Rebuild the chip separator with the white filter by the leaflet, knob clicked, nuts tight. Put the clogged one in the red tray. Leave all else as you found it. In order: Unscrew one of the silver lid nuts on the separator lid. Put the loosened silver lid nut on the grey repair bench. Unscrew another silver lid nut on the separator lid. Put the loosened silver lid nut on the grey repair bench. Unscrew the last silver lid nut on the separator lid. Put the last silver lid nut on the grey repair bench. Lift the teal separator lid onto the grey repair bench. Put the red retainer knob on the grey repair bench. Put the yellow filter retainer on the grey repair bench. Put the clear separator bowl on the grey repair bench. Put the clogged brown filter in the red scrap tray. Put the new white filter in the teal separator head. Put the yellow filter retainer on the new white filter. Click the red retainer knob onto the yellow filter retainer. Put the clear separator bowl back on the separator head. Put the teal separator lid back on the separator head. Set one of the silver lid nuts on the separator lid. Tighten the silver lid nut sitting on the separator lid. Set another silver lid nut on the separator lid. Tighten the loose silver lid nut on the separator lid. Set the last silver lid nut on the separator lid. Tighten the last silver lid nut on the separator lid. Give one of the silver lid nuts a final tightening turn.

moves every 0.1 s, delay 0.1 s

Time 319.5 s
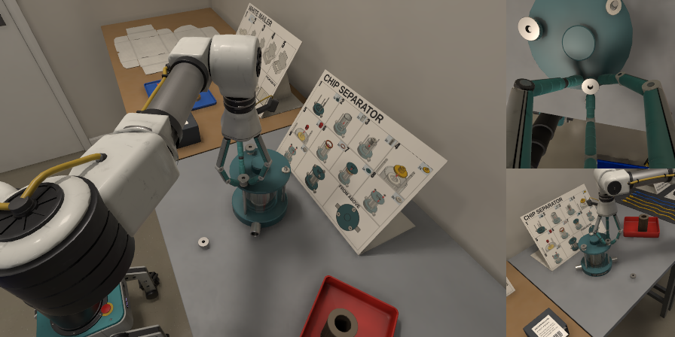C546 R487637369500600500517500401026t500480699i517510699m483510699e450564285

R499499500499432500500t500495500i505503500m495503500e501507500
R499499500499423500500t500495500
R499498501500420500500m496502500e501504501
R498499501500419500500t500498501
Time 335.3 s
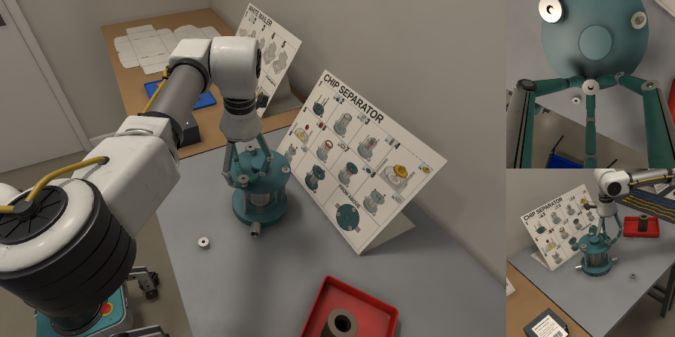C546 R487638370500600500545500411022t500483699i515508698m485509699e450565285

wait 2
Rt500513496i481494494m516488494
Rt500505499i493498498m506496498
Rt500499500i501500500m499500500
Rt500499500i501501500m499501500
Rt500498500i501501500m498501500
Rt500498500i501502500m498501500
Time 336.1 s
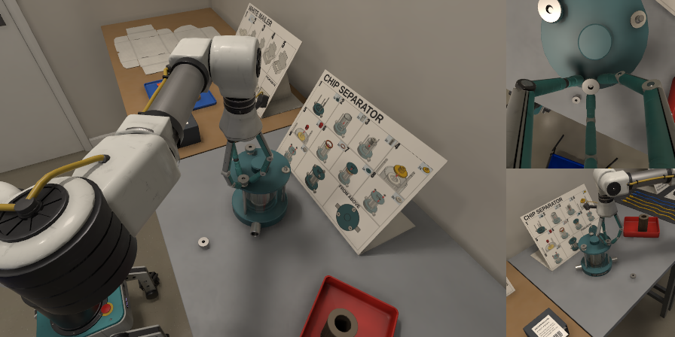C546 R487638369500600500544500410026t500480699i518509699m483510699e450565286

Rt500495500i504503500m495503500
Rt500495500i505503500
Rt500496500i503502500m496502500
hold
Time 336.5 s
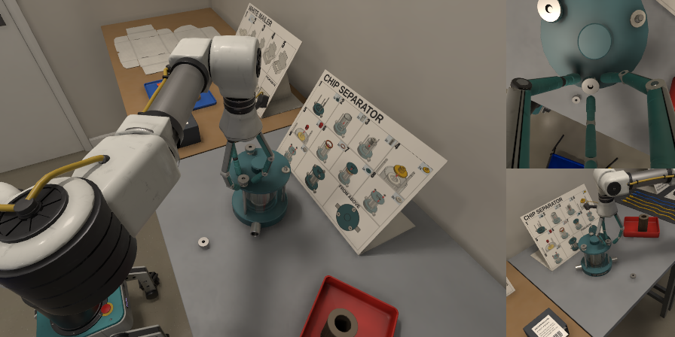C546 R487638369500600500544500410038t500474699i522513699m478513699e450565286

R499499501500496500500t500499500i500501500
R499499501500479500500
R499499500500458500500
R498498500500441500500e500505498
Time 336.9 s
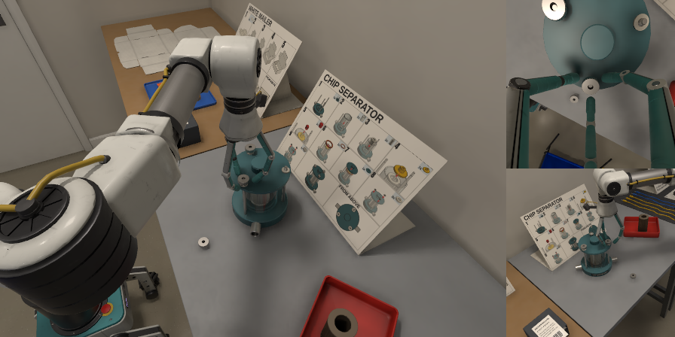C546 R487638369500600500559500419039t500474699i522513699m478513699e450566286

R498499500500433500500
R498498500500430500500
R498499501500429500500e500505498
R499498501500429500500
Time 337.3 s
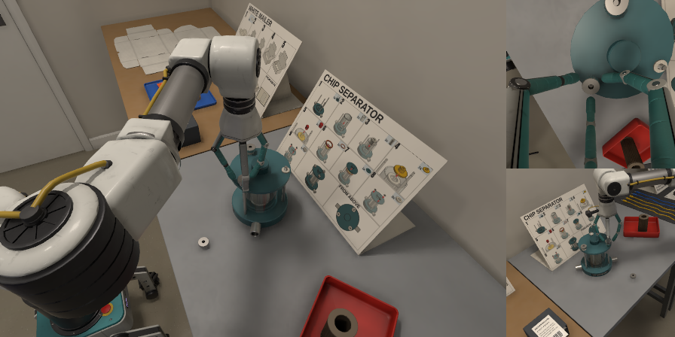C546 R487638369500600500598500480039t500474699i522513699m478513699e450567285

R498499501500429500500
R498499501500429500500e500504499
R499499501500429500500
R499498500500428500500
